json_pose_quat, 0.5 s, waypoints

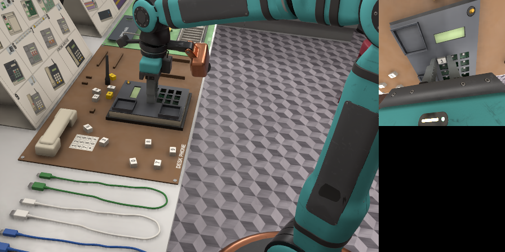R 541 -117 38, 0 0 -100, 33 -94 0, 26. Camera 49 745 635, 33 -75 -57, -89 -45 8
{"arm": {"position": [0.541, -0.117, 0.038], "rotation": [0.002, 0.986, 0.168, 0.000], "gripper": 0.026}}

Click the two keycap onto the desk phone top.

{"arm": {"position": [0.547, -0.115, 0.048], "rotation": [0.001, 0.967, 0.256, -0.001]}}
